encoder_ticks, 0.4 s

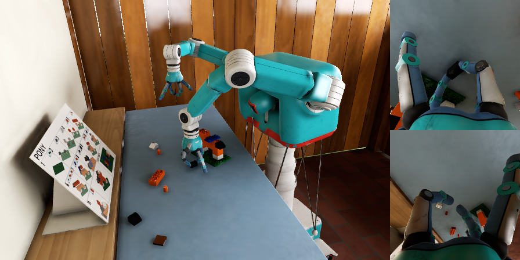R joints 81 88 -59 120 105 -94 -55, 396 -345 199, 1 0 -100, -29 96 0, 11, tips 0 -13 111, 96 0 108, 0 12 111, -92 0 112. L joints 122 13 -128 85 -45 42 77, 454 8 21, 1 0 -100, 98 21 1, 25, tips 0 19 123, 84 0 117, 0 -20 122, -84 0 118. Torso joints 305. Base. Camera 796 959 651, -32 -84 -43, -92 38 -5
2970,3049,1381,3409,3248,973,1424,11,0,-13,111,96,0,108,0,12,111,-92,0,112,3441,2202,590,3013,1535,2527,2922,25,0,19,123,84,0,117,0,-20,122,-84,0,118,305,0,0,2048

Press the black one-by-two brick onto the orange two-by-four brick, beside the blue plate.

2970,3049,1381,3409,3248,973,1424,12,0,-13,111,96,0,108,0,13,111,-95,0,109,3525,2253,629,3063,1570,2583,2935,10,0,-3,110,77,0,122,0,11,102,-78,0,121,305,0,0,2048
